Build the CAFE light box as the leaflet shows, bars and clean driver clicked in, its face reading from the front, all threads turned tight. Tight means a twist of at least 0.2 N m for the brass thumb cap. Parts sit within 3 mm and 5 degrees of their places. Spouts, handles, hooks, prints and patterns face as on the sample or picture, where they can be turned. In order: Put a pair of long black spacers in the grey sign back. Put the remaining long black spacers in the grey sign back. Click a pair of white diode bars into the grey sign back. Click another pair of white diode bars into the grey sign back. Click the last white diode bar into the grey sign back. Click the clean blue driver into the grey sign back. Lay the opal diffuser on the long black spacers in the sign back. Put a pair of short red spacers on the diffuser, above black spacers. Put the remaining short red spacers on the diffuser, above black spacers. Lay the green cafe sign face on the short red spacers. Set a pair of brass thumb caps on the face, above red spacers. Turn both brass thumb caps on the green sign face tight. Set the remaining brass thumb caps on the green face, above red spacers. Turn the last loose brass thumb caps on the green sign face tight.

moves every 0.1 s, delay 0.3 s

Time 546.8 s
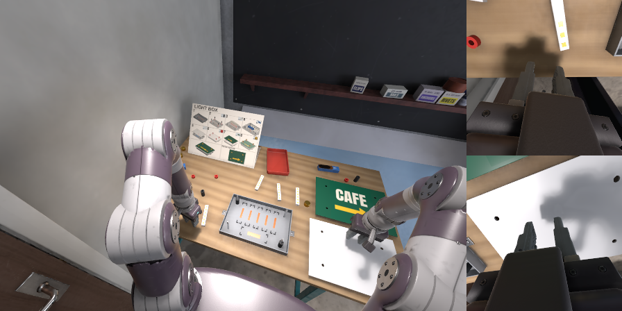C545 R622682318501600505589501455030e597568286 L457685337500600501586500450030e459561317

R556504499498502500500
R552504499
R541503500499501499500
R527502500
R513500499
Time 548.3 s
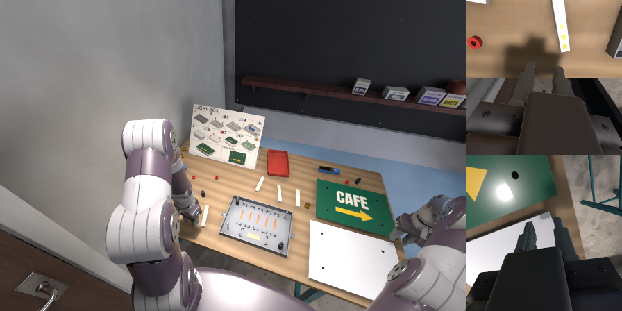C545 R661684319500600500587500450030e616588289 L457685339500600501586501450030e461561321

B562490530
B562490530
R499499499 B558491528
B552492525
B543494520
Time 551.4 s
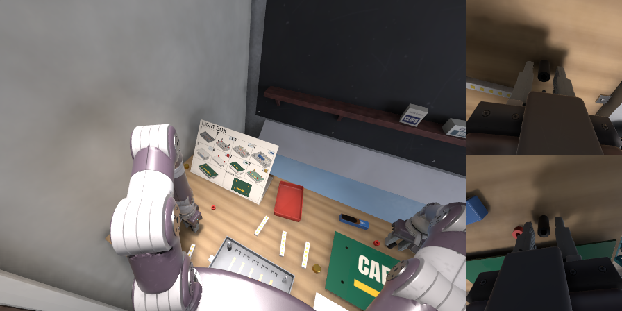C545 R660694316500600499587500450033e616593285 L456694336500600501586501450033e458568323

R499497499 L500497500
R497489499500500500493 L503488499500500500494
R492480500500500500504 L509478498
R477476501500499500500 L526475496500499500500
R462476502500498500500 L543479495500498499500
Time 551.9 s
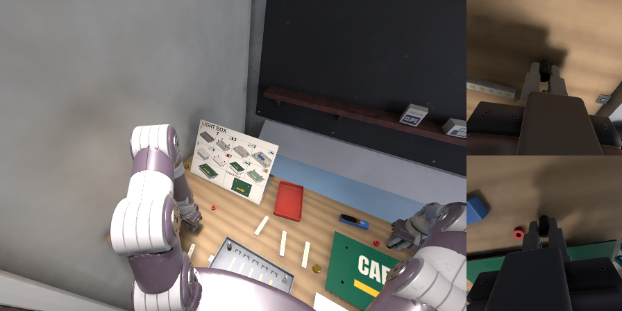C545 R660693316500600499587500450016e615592284 L457693336500600501586501450017e459566321

R453480503500496500500 L552484494500496499500
R450484504500495501500 L555487492500495499500
R448487504500495501500 L555488488500495499500
R448488503500495501500 L554488483499495498500
R448487503500494501500 L553488479499495498500
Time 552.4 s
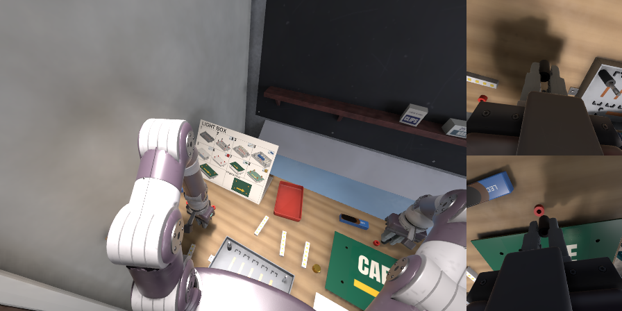C545 R644682318501600500589499454016e604575285 L475682334499600501588502453016e474558313

R448487503499494501500 L551488476499495498500
R448487503499494501500 L550488474499494499500
R448488504500494501500 L549488472499494499500
R449488504500495501500 L548489470499496499500
R451488503500497501500 L546489470499497498500
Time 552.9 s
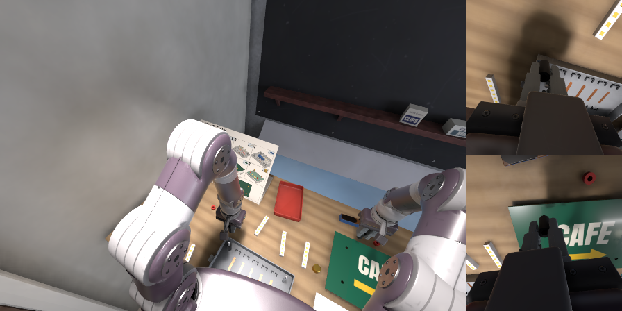C545 R618676320501600500593499462016e589563287 L503676325499600501592501462016e490554301

R460490502500498501500 L537491474
R472493502 L527493481499499499500
R485496502 L514497489
R494499500
hold
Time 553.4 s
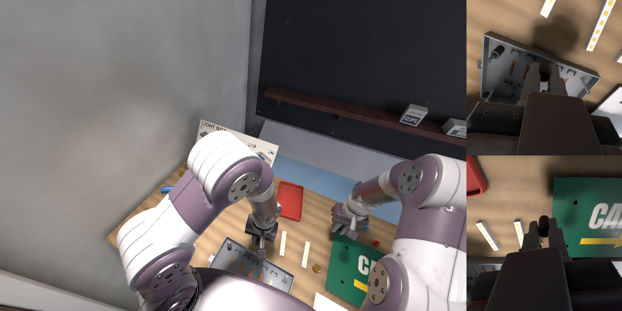C545 R595671322501600500595499468016e576556286 L526671311500600501594500467016e498552291

hold
L499499499
hold
B498502499
B492509495
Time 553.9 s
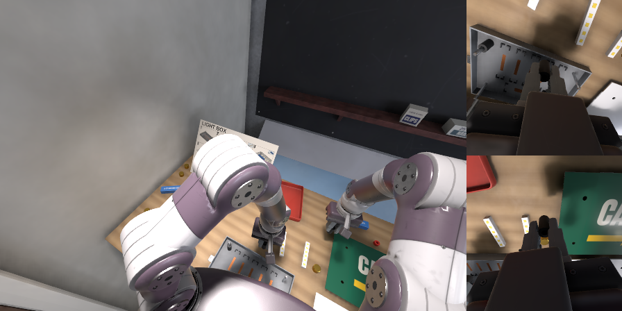C545 R592670322500600500595500468016e575556286 L528670309500600500595500468016e499553291

B484520489
B476530482
B470538477
B464545474
B461550472
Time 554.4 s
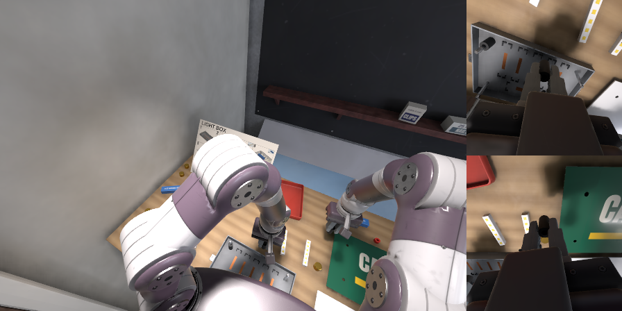C545 R591671322499600500595501468016e571556284 L527671309500600500595500468016e494552289

B460551470
B460551470
B462548472
B466543475
B472535479
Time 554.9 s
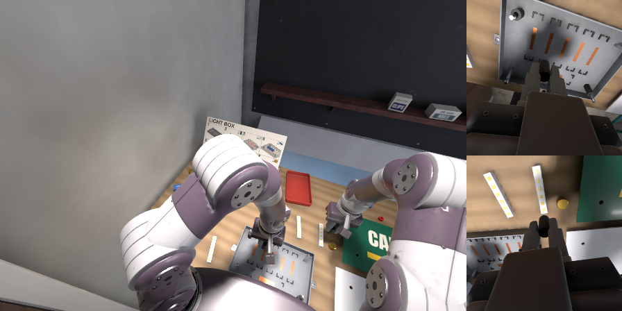C545 R592670323500600500595500468016e573556284 L528670309500600500595500468016e496553290

B478527484
B486517491
hold
hold
hold
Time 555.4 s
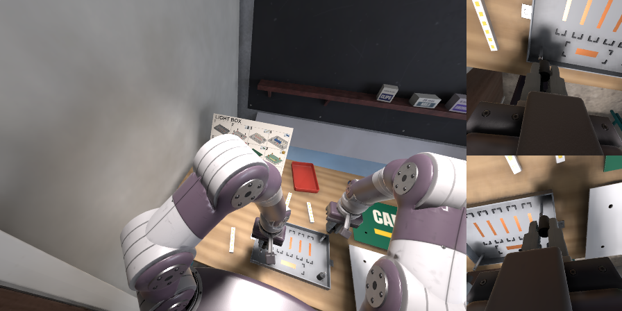C545 R593670323500600500595500468016e576556286 L529670309501600500595499468016e500553291

hold
hold
hold
hold
hold
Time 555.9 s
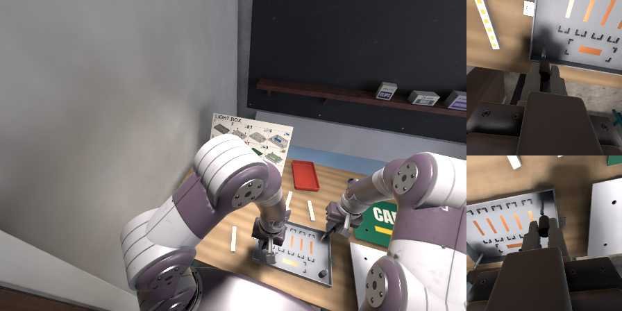C545 R592671322500600500595500468016e574556286 L528670309500600500595500468016e498553290

hold
R498499501
R497499501
hold
hold
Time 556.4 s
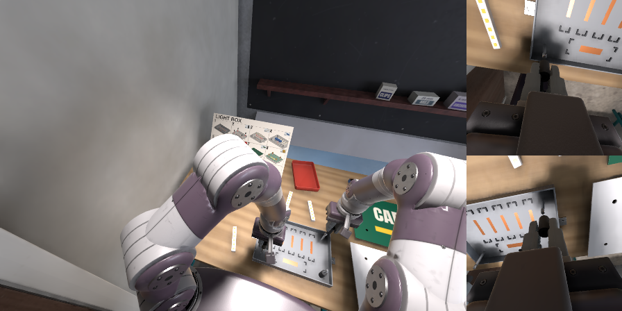C545 R592671322500600500595500468016e575556286 L528670309500600500595500468016e499553291

R499499500
hold
R499501499 L499500499
R499508499 L499507500
R499514499 L499514500
R500512500 L499513500
R500507499 L499508500
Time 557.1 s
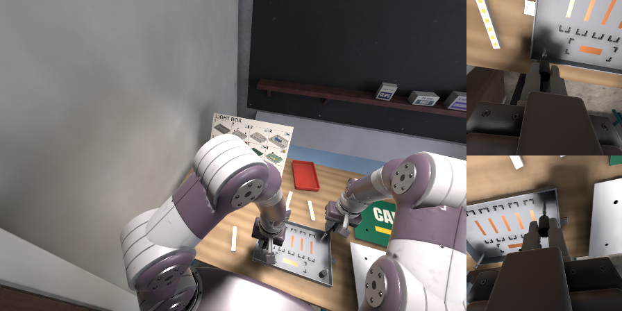C545 R592671323500600500595500468016e575557287 L528671309500600500595500468016e500553291

R499503499 L499503499
R499502499 L499502499
R499503499 L499503499
R499504499 L499505499
hold
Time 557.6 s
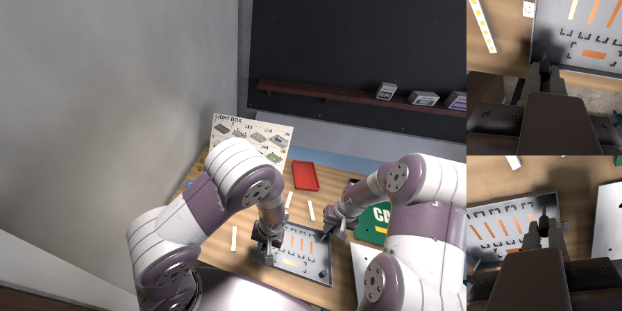C545 R592676323500600500595500468016e576560289 L528676309500600500595500468016e502556293

R499500500
hold
hold
hold
R499513499 L499513499
R499526499 L499526499
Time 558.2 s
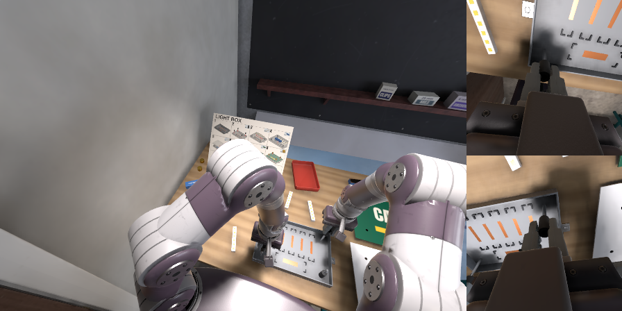C545 R592678323500600500595500468016e577561290 L528677309500600500595500468016e503557293

R500532499 L499531499
R499528499 L499529499
R499520499 L498521499
R499512499 L498513499
R499505499
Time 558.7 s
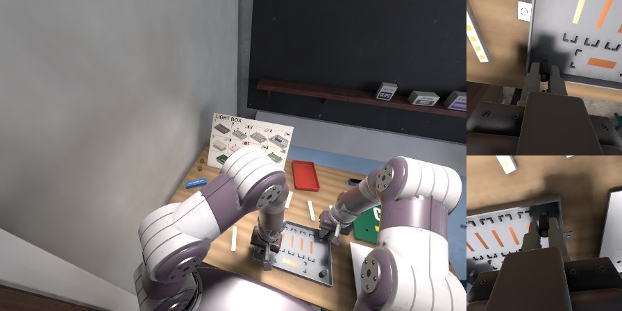C545 R592690323500600499595500468016e579569296 L528689309500600500595500468016e510566297

hold
hold
R499499499
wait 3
R499499500500500500514 L499500499500500500514
hold
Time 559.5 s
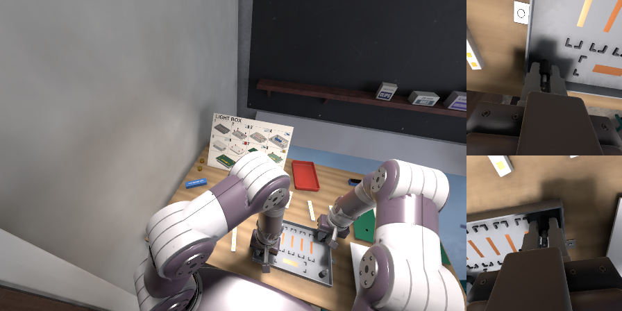C545 R592693323500600500595500468016e580572297 L528693309500600500595500468016e511568298

hold
hold
R500495500 L499495499
R501485502 L499484499
R505479509500498500500 L499473499
R513483525500495500500 L499466499
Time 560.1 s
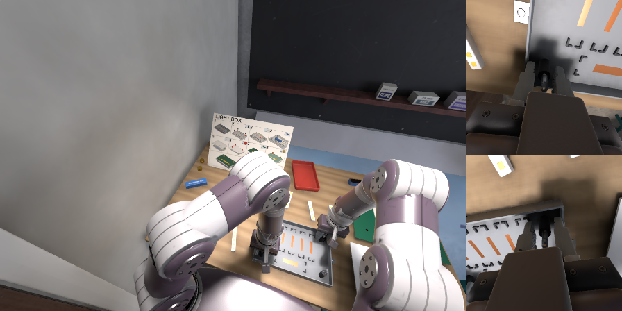C545 R592693323500600500595500468030e580571297 L528693309500600500595500468030e511568298

R517490540500492500500 L493468503500499500500
R512495549500491500500 L479480513500496500500
R500499551500490500500 L465495520500492500500
R486502550501490499500 L458507523500488500500
R479505541501492499500 L457514523500486501500
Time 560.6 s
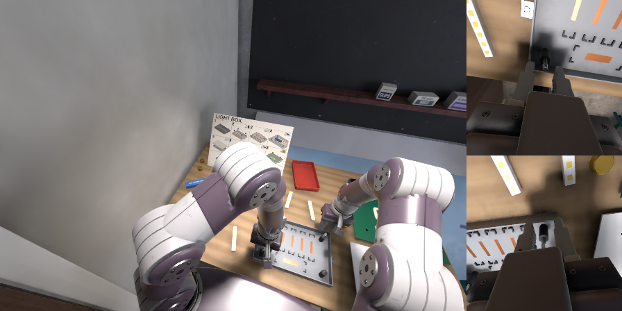C545 R598686336499600500597500476030e580573300 L526679311501600501595499469030e501557296

R483511526 L458518522500487501500
R491514513501498500500 L465520518500490501500
R496509504 L478520512501494500500
L489517505
L495509501
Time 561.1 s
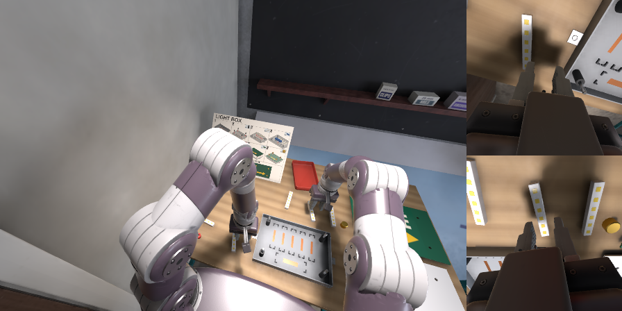C545 R592689355500600499599500489030e576584308 L506684322501600500599499489030e493561307

hold
hold
hold
R500507499500501500500 L500508500
R501515498 L500516500
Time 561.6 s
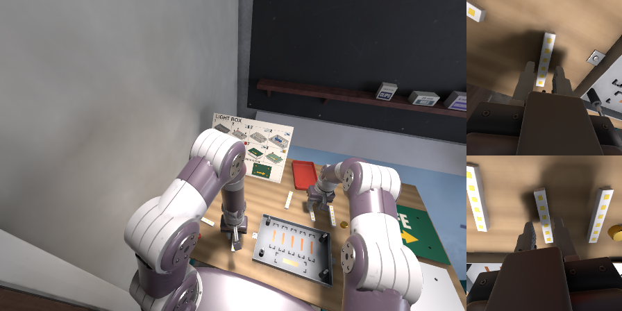C545 R591690356500600500599500489030e576584309 L502690325501600501600499492030e493565311

R501517498e501509503 L500517499e505517507
R500513500e502510505 L500513499500500500500e503514504
R499509499e501508504 L499509499e502510502
R499505499e501506502 L499505499e500506500
Re501503500 Le499503499
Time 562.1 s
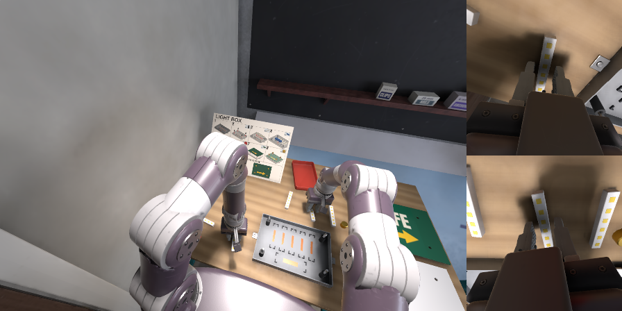C545 R592696356500600500599500489030e577589310 L502696325501600501600499492030e495571314

hold
R500499499
hold
hold
hold
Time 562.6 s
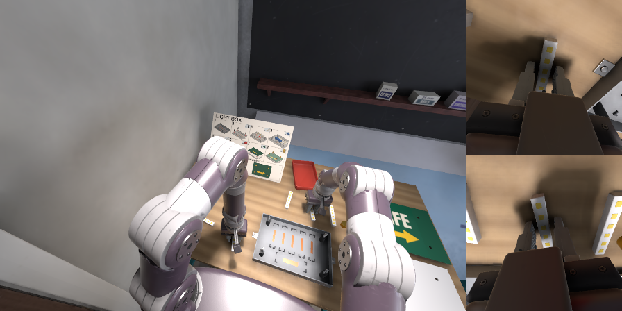C545 R592698356500600500599500489030e577589311 L502697325501600501600499492030e495571314

R500499499500500500477 L499500499500500500478
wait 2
R499499500
R499492500 L500492499
R499480499 L500479499
R497471490500501500500 L502467500
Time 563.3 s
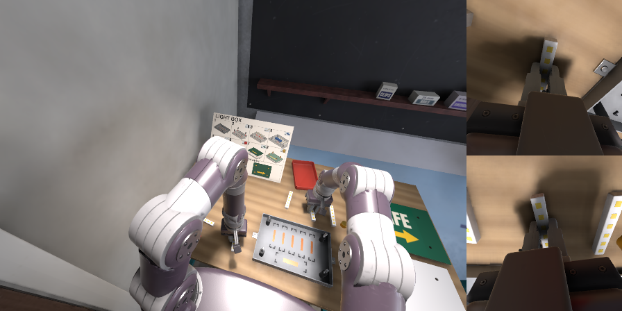C545 R592698356500600500599500489015e577590311 L502697325501600501600499492015e495571314

R493471474500503500500 L504460500
R489477460500505500500 L517463500500502500500
R486486451499507500500 L537474502500506500500
R485492447499509500500 L552484504500509500500
R485496446499510501500 L558491505499511500500
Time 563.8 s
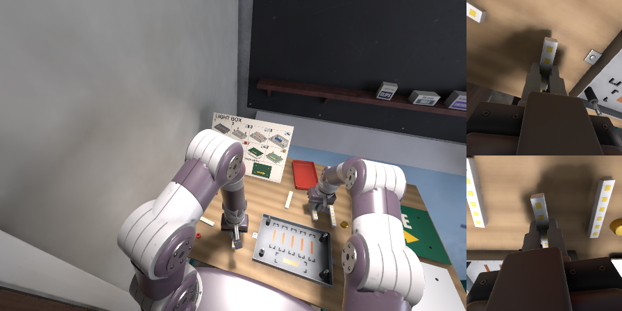C545 R590687349500600501599500486015e575575304 L503683325501600501600499492015e491559305

R486500447499509501500 L558495504499512500500
R486506449499507500500 L558497504500511499500
R488513461499504500500 L551507503500509498500
R493519480 L538524502500506498500
R498518495 L522534501
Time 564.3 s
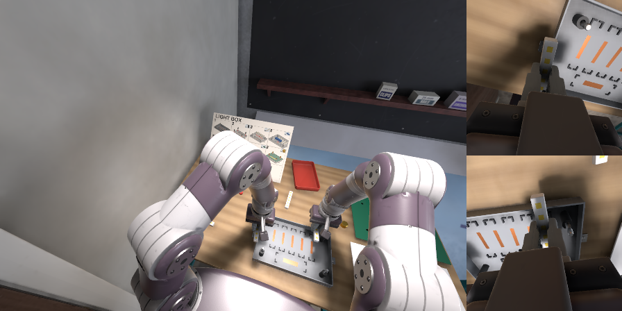C545 R582685323500600501596500471015e572564294 L530677327499600500597501475015e504562302

L509533501
R499501499 L501523499
hold
hold
R499499500
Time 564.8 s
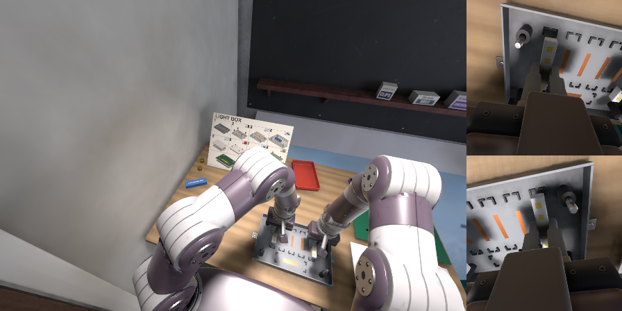C545 R580692316500600500595500469015e573568296 L544690328500600500595500468015e514574305

hold
L500500500
R499500499 L499501500
R499504499 L499504500
R499508500 L499508500
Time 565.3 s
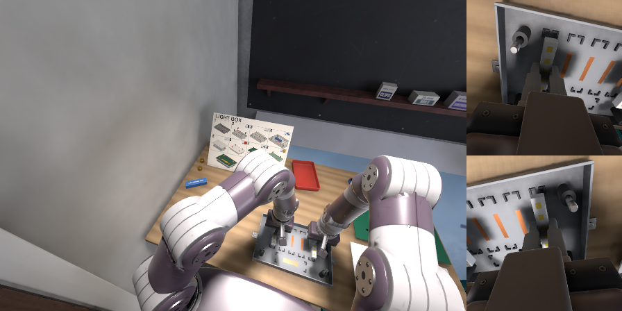C545 R580692316500600500595500469015e573568297 L544691328501600500595499468015e514574306

R499509500 L500509500
R499507500 L500508500
R499505499 L499506499
R499505499 L499505499
R499506500 L499506499
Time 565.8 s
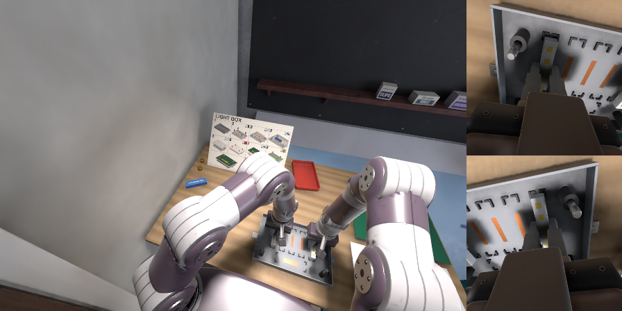C545 R580695316500600500595500469015e574571299 L544695328501600500595499468015e516577307

R499508500 L499508499
R499510500 L499511500
R499511500 L499512500
R499512500 L499512499
R499511500 L499511499
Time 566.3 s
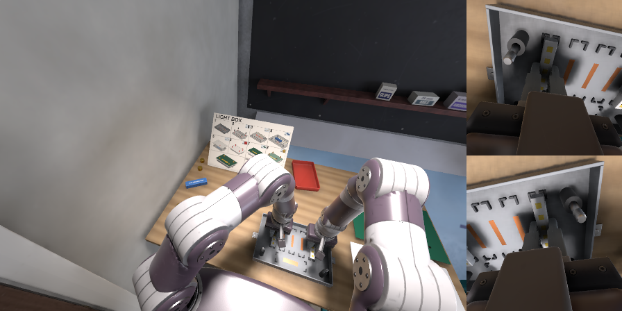C545 R581697317500600500595500469015e575573301 L545696330501600501595499468015e517579309

R499507500 L499507499
R499503500 L499503499
R499500500 L499500499
R499498500 L499498499
R499497500 L499497499
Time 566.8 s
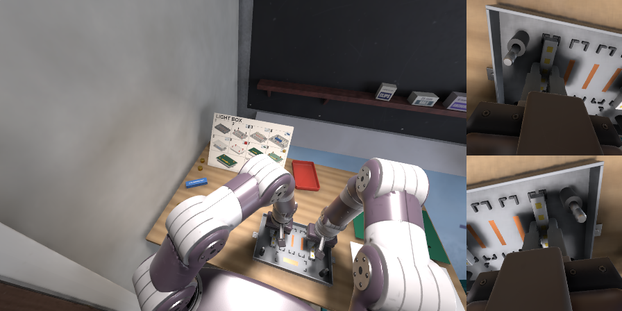C545 R580697317500600500595500469015e574572300 L544696329501600501595499468015e516579308

hold
hold
R499499499 L499499499
hold
L499499499500500500500
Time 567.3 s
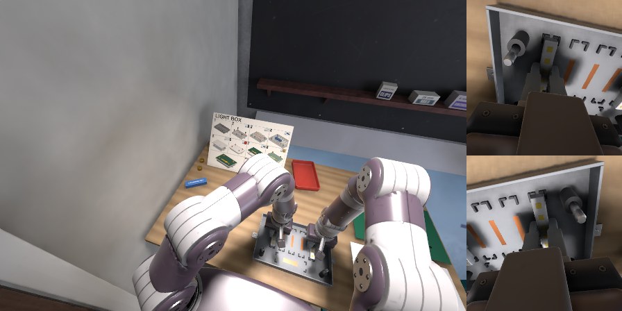C545 R580697316500600500595500469015e573572299 L544696328501600500595499468015e516578307

hold
R499499499500500500510 L499499499500500500510
hold
hold
hold
R499495500 L498495500
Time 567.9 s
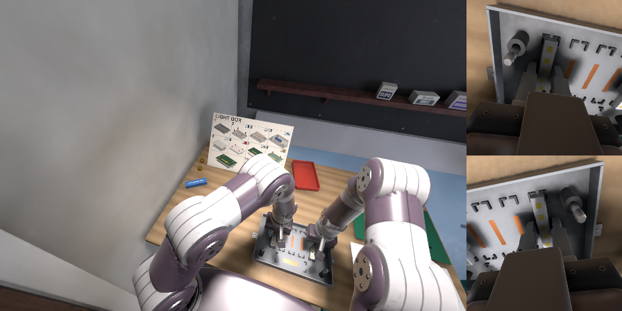C545 R580697316500600500595500469025e574572299 L544696328501600501595499468025e516578307

R499485503 L497485500
R497479511500501500500 L491477501500498500500
R493480526500502500500 L475476505500492500500
R490485541500502500500 L459481509500485500500
R488490548500503500500 L451489511500478501500
R488494550500504500500 L449495512499472501500
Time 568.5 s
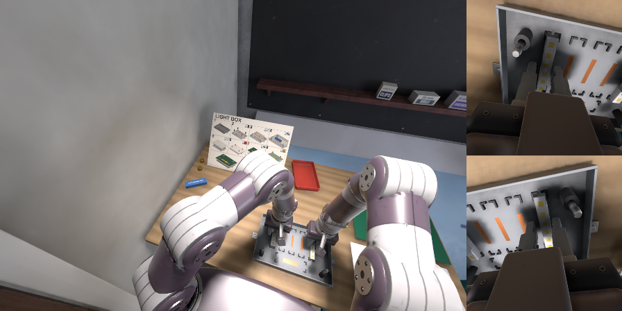C545 R579691319500600500595500468025e571567298 L541689329501600501595499470025e511571307

R489495550500504500500 L448498511499467501500
R489496549501504500500 L448499510500465500500
R488496549501504500500 L448499510501465501500
R488497549501503500500 L447499511500465501500
R489500548501503500500 L448499511500465501500
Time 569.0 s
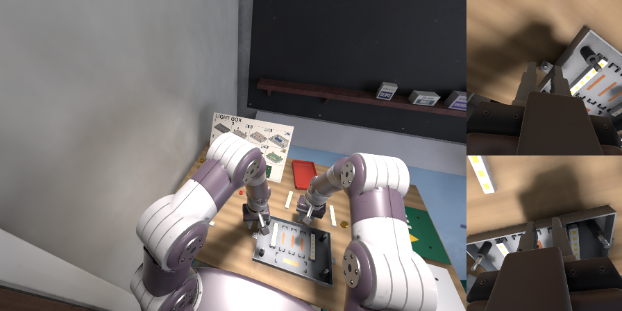C545 R574687345500600499593500462025e566574305 L516685335501600500599499517025e496565311

R491504542 L448499511500465501500
R494510528 L448499511500467501500
R497512514 L448500510500470501500
L449502510501477501500
R500502500 L456506509501485501500
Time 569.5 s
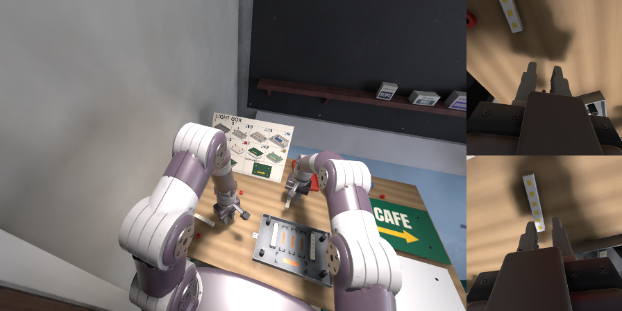C545 R569687368500600499590500457025e562589314 L489685341501600500570499571025e479563316

L470511506500492501500
L484512503
L494508501
L499502500501500501500
R501499498
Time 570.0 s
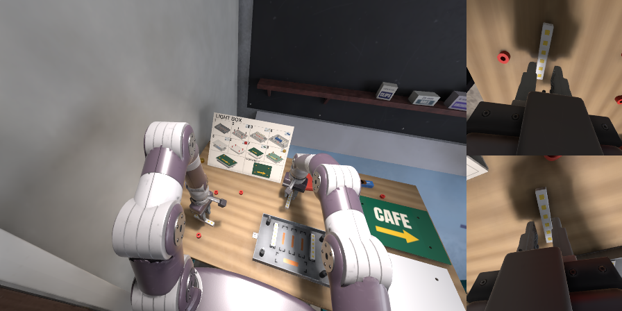C545 R568690371500600500591500458025e562592315 L469688346501600500546499589025e467566321

hold
hold
hold
hold
R501499499 L501499499
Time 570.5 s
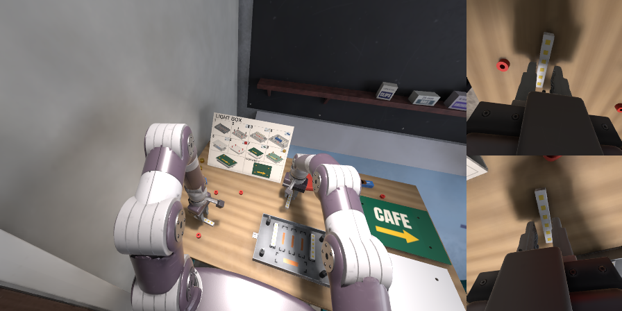C545 R569690371500600500591500458025e562592315 L467690346500600501546499589025e467567322

hold
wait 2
R501504497500501500505 L501507498500500500505
R502509496 L501515497
R502510497 L501517498
R501508499 L500513499
